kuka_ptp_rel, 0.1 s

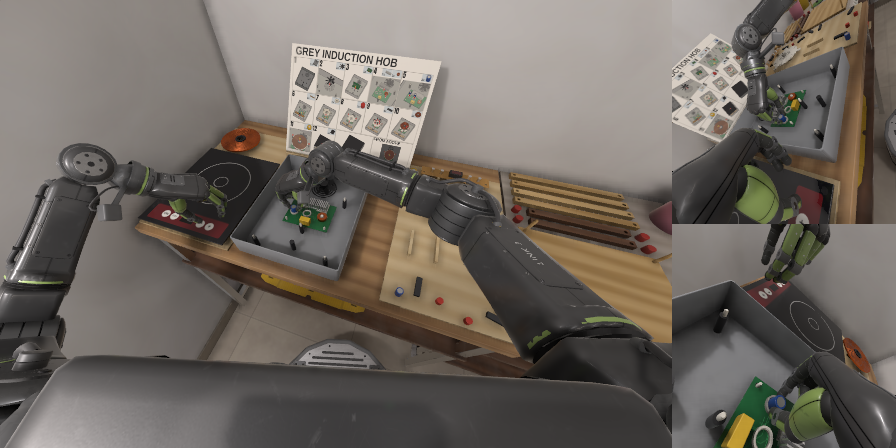R joints 70 1 -81 63 78 -51 -19, 517 151 36, 3 1 -100, 25 97 2, 4, tips 18 33 124, 17 59 125, 7 45 63, -10 42 56, -22 42 51. L joints 15 54 3 105 87 -88 -44, 417 338 110, 4 -2 -100, -48 88 -4, 37, tips 15 -21 124, 23 -73 125, 7 -72 125, -10 -40 66, -22 -39 60. Torso joints 447. Base. Head 3 55. Camera 93 5 555, 57 3 -82, 5 -100 0

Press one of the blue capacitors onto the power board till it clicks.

R: PTP_REL {A1 -0.25, A2 -0.05, A3 -0.03, A4 -0.24, A5 -0.03, A6 0.18, A7 -0.24}
R: GRIP(0.0)
L: PTP_REL {A1 0.07, A2 -0.02, A3 -0.06, A4 -0.11, A5 -0.01, A6 -0.01, A7 -0.05}
